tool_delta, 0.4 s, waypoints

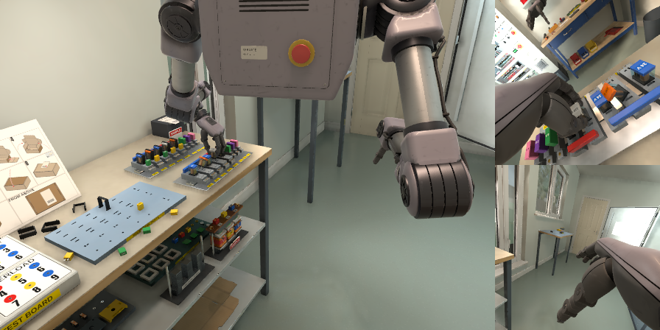R 384 444 1019, -25 81 54, 41 -42 81, 96, tips 15 -12 123, 26 105 124, 5 106 125, -16 106 122, -40 102 103. L -152 585 1327, 2 100 -2, -86 2 51, 22, tips 16 -30 124, 22 -67 125, 5 -66 125, -12 -43 56, -28 -41 51. Base. Camera 655, -1 44 90, 100 3 0

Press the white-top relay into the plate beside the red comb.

R500500500i500500500r500500500 L502499508500500500485t504464483i498519494m500518492r500500500l500500500 B500500500
